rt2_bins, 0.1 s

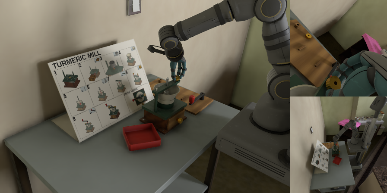R 429 83 180, 0 0 -100, 3 -100 0, 21, tips 11 22 104, 18 56 105, 3 55 105. Base. Camera -87 907 640, 55 -67 -50, -76 -65 5

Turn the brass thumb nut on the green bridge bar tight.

0 128 128 128 127 127 128 180 128 128 128 128 128 128 128 128 128 128 128 128
